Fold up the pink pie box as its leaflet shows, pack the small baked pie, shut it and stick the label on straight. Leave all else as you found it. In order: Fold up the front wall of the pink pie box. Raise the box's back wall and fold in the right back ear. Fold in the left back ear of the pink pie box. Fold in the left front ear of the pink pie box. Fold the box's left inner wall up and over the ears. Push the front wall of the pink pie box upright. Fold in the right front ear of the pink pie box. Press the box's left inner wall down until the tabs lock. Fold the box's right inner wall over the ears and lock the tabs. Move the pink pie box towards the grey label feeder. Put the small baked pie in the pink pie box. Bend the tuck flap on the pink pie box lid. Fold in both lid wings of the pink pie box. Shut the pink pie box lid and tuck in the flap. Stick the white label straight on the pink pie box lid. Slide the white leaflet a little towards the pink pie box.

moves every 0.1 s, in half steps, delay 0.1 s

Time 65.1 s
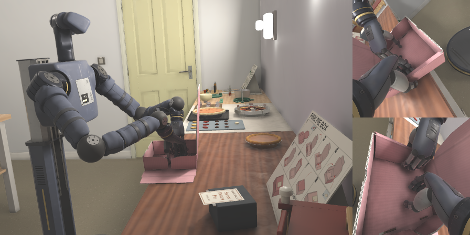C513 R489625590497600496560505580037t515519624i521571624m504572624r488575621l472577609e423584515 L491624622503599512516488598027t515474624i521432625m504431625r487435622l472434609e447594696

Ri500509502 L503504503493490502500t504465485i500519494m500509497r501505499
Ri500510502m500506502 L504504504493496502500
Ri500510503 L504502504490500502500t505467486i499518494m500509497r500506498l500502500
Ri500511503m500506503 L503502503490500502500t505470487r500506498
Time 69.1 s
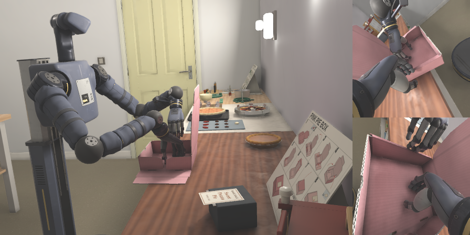C513 R486624590496600496568506573039t515519624i521572625m504574625r488575621l472577609e422585514 L490610629501600499510501599024t515473624i521435625m504433624r487431621l472430609e445592705

L503546506
Ri500502500 Li500495501m500494503r500500501
Ri500504501m500502501 Li500494501m500493504
R500508497i500505501m500503501 L500522500m500492504
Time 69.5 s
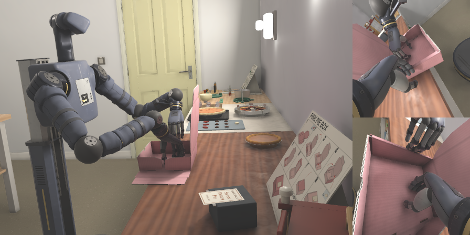C513 R486625590496600495568506573037t515519624i520570624m504573624r488575621l472577609e422585514 L491612630502600497510503599022t515474625i521436625m504437623r487432622l472430609e444593705

R507470495497492503500i501506501 L501486499i500494501m500492504
R515426492500484503500i501506501 L501452493507498504500i500494501m500492504
R511398480504482498500i500502500 L505454474504490501500i500499500m500498501
R490404464507480495500i500499500m500499500 L500480459506480500500i500502500m500502499
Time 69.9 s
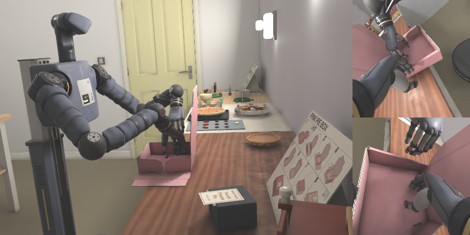C513 R488614589495600495562507578041t515519624i521576625m504576625r488575621l472577609e425581513 L491606629500600500508500600029t515474625i521430626m504429627r487432622l472430609e446591705

R465438438515480490500 L500498450507474501500i500503500m500503498
R446474414524482486500 L504502449506474500500
R437494403528484485500 L505504447506474500500
R434498403528484485500 L505502450504474501500
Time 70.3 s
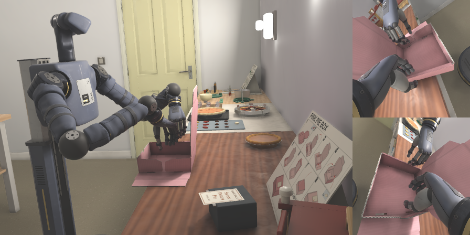C513 R480603574504600508550491586040t515519624i521574625m504575625r488575621l472577609e414576500 L492606619499600504489496599026t515474625i521432626m504432625r487432622l472430609e450591698

R436506405526486486500 L504506455504474501500
R441516405526490489500 L503514456506476500500
R447526401525492491500 L504532460504480498500
R451532400522494491500 L503552470503484500500
